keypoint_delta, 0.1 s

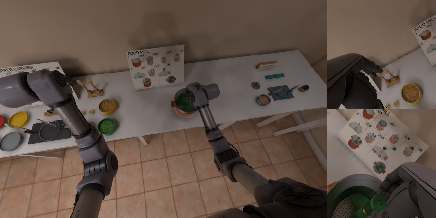R 170 738 418, -1 100 -1, -38 1 93, 24, tips 14 27 124, 22 67 125, 5 66 125, -12 41 57, -27 39 53. L -374 468 273, 0 100 0, 35 0 -94, 96, tips 15 12 123, 26 -105 124, 5 -106 125, -16 -106 122, -40 -102 103. Base. Camera 930, 0 92 40, 100 0 0

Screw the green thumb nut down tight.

R498500501483500513520500489t502515496i499491498m500493498r500500499l500501498 L500500500
